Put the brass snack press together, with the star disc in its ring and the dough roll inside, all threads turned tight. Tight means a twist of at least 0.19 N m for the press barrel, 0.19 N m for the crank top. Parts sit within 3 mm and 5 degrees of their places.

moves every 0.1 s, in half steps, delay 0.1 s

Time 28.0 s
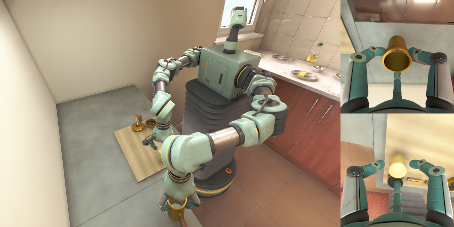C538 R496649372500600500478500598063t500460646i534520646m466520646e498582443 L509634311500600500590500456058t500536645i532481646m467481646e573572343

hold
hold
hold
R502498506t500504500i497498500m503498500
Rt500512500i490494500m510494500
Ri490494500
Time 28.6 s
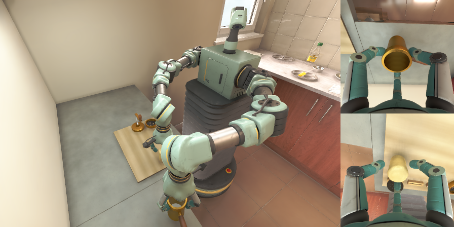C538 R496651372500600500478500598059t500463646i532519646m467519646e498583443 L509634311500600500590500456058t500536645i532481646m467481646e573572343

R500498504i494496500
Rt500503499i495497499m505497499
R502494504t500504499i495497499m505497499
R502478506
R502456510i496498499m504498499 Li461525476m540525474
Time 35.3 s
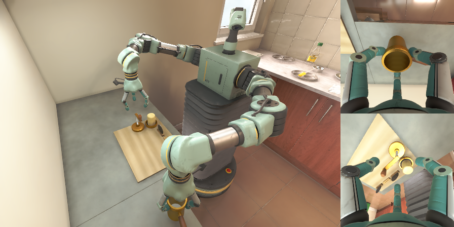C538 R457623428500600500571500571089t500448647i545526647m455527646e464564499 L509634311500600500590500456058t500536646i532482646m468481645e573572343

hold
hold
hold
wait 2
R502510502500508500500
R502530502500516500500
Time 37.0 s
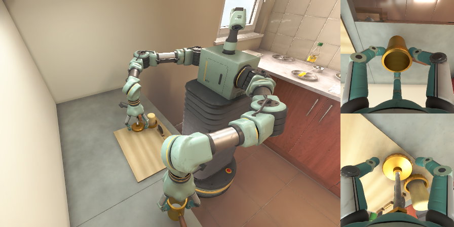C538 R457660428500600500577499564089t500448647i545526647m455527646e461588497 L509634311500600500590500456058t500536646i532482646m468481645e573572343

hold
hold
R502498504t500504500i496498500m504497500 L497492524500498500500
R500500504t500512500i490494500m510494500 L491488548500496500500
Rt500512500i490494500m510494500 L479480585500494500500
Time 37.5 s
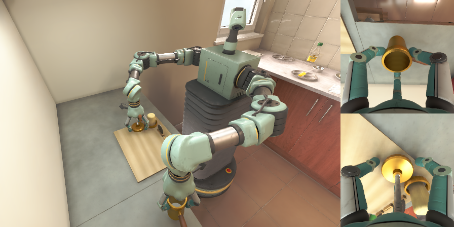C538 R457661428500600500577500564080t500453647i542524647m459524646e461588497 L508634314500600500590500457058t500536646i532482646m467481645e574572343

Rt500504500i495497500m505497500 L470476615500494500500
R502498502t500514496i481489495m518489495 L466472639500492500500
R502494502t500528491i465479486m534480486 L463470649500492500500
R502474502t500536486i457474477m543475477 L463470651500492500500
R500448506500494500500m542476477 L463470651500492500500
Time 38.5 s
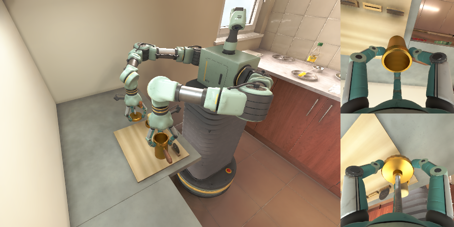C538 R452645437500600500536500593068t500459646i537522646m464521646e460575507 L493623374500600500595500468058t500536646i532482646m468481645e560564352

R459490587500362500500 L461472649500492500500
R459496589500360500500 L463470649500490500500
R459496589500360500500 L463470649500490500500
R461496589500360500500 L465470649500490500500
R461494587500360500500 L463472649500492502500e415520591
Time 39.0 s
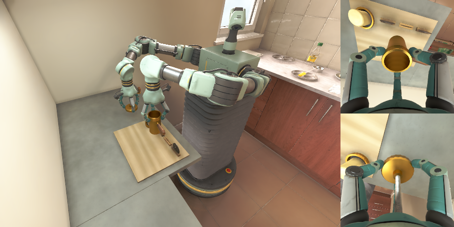C538 R444644454500600500447500585068t500459646i537522646m464521646e460572520 L485619403501600500597499474058t500536646i532482646m468481645e546562364

R461496587500360500500 L465476647500492502500e411552595
R461496583500362500500 L468486639502492500500e413570599
R466502579500372500500 L474500615502492500500e429568590
R470506569500386500500 L481516585e448564572
R478512551500412500500 L490524550e469554543
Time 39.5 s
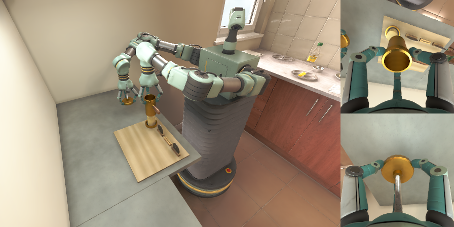C538 R435645472501600500400501501068t500459646i537522646m464521646e462569535 L477616432501600500598499480058t500536646i532482646m468481645e529570384

R487516534500440502500 L497526522e481542523
R495512518502468502500 L502516504
hold
R502498500500496500500
Rt500533487i457475477m542477478
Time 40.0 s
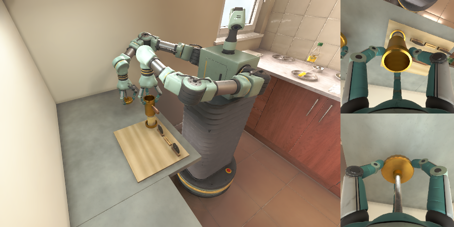C538 R432648478500600501406500466068t500459646i537522646m464521646e463571540 L475621436500600500598500481058t500536646i532482646m468481645e525578389

hold
R504494500 L504496500
hold
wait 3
R504494498 L506496496
R506494496 L506498494
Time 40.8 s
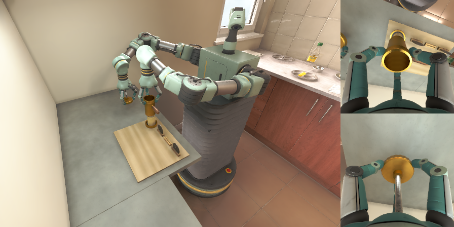C538 R432648478500600500406500466068t500459646i537522646m464521646e463571540 L476621437500600500598500481058t500536646i532482646m468481645e525578389

hold
hold
L504496498
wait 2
L504510498
L504526496
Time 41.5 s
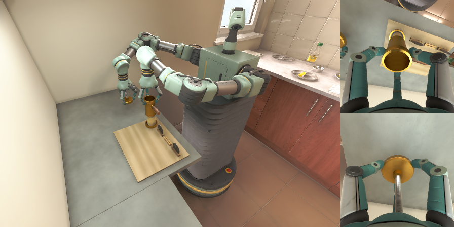C538 R432648478500600500406500466068t500459646i537522646m464521646e463571539 L476621436500600500598500481058t500536646i532482646m468481645e525579388

L504548496e496554500
L504558498
L504558500
R502494500 L504548500
L504534500e498536506
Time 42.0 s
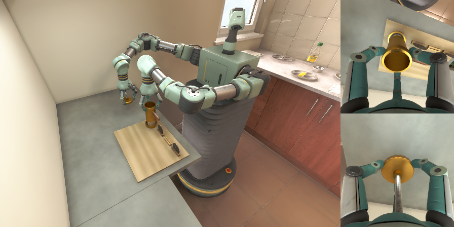C538 R432648478500600500406500466068t500459646i537522646m464521646e463571539 L476633435500600500598500481058t500536646i532482646m468481645e525589387

L504524500
hold
L504504500
hold
hold
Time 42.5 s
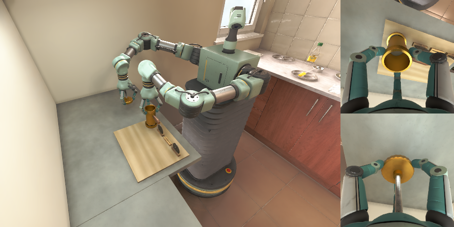C538 R432648478500600500406500466068t500459646i537522646m464521646e463570539 L476637436500600500598500481058t500536646i532482646m468481645e525593387

hold
Rm543477477
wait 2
L500496498502498496500
L498496498504498492500
L496496498504500490500
L498498498504500490500
L500500498
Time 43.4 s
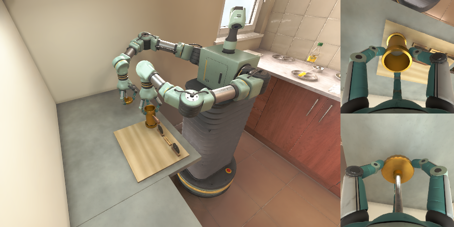C538 R432648478500600500406500466068t500459646i537522646m464522646e463570539 L475637435504600502598496481058t500536646i532482646m468481645e524592389

L502502500
Ri456476477 L502502500
L500500498
hold
L500496498498500502500
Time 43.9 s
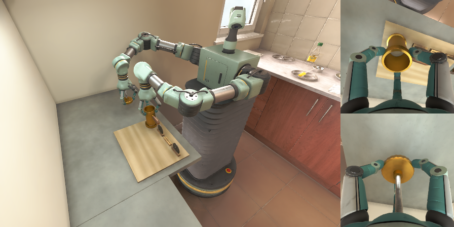C538 R432648478500600500406500466068t500460646i537522646m464522646e463570539 L475638435506600503598494481058t500536646i532482646m468481645e524593389

L506498500496500506500
L510500502496500510500
L512502504496500510500
L512504504496500508500
hold
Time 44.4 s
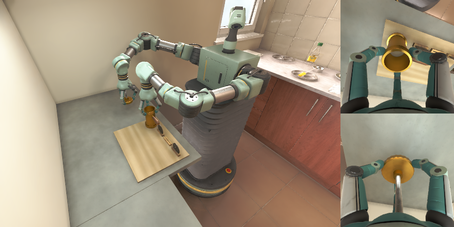C538 R432648478500600500406500466068t500460646i537522646m464522646e463570539 L475638435502600501598498481058t500536646i532482646m467481645e525594388

hold
hold
hold
L504502498500516500500
L504502498500538500500
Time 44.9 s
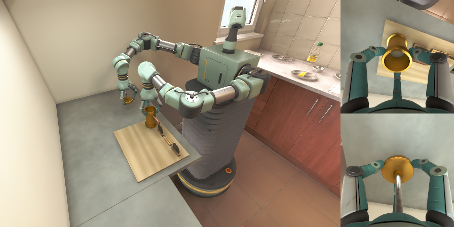C538 R432648478500600500406500466068t500460646i537522646m464522646e463570539 L476639436500600500598499481058t500536646i532481646m467481645e525594388

L504504498500576500500
L504506496500610500500
L504506496500632500500
L504506496500640500500
L504506496500642500500e500480496
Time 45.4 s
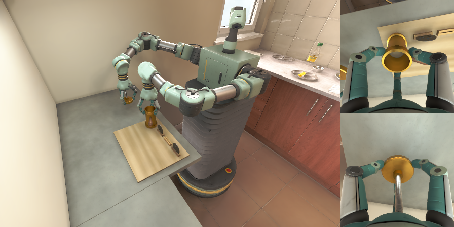C538 R432648478500600500406500466068t500460646i537522646m464522646e463570539 L476639436500600499565500424058t500536646i532481645m467482645e525588386

L504506496500644500500i462523478m539526475
L504506496500644500500
L504504496500644500500
L504504496500642500500
L504506496500642500500
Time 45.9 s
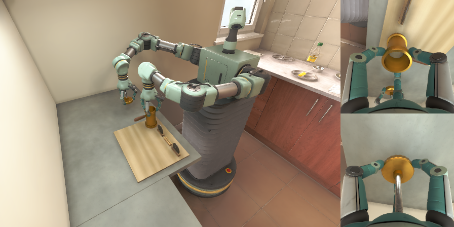C538 R432648478500600500406500466068t500460646i537522646m464522646e463570539 L476639436499600500466500406058t500536646i532481645m467482645e526582385

L504506496500642500500
L502506496500644500500
L502504496498644500500
L502504496498644500500e500486506
L502504496500644500500
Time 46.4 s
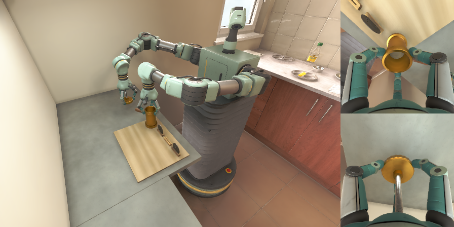C538 R432648478500600500406500466068t500460646i537522646m464522646e463570539 L476639435499600500404499472058t500536646i531481645m466482645e526577386

L502506498500642500500
L502504498500642500500
L502504498498642500500t499468487i464524478m541524475
L502506498498644500500
L502504498500644500500
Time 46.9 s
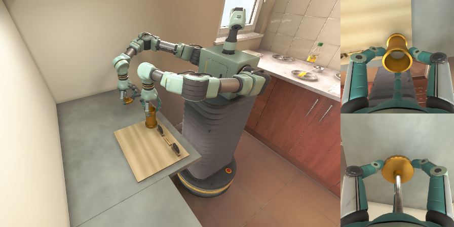C538 R432648478500600500406500466068t500460646i537522646m464522646e463571539 L475639435500600501428499569058t500537646i531481645m466483645e527573387

L502506498500644500500t499468487m542524474
Rt500532489i456476476m543477477 L502504500500644500500
L502504500500644500500
L504504500500642500500
L504504500500642502500
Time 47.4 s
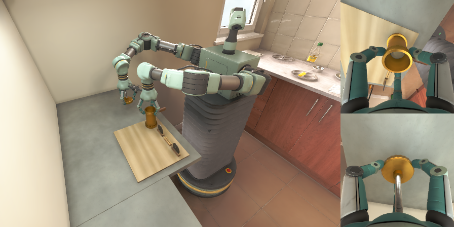C538 R432648478500600500406500466068t500460646i537522646m464522646e463571539 L476639436501600501535499594058t500537646i532482645m467482645e527568389

L504504500500644502500e498500504
L504504500500644502500
L504506500500640500500
L504504500500624500500
L504504498500602500500
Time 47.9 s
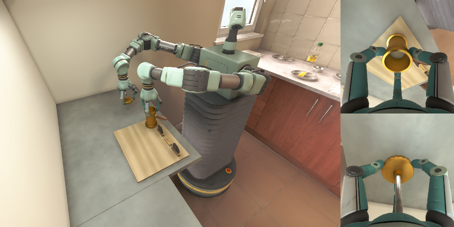C538 R432648478500600500406500466068t500460646i537522646m464522646e463571539 L476639436501600500599499517058t500537646i532482645m467482645e527566389

L504504498500566500500
hold
Lt499467487i463524479
L504504500
hold
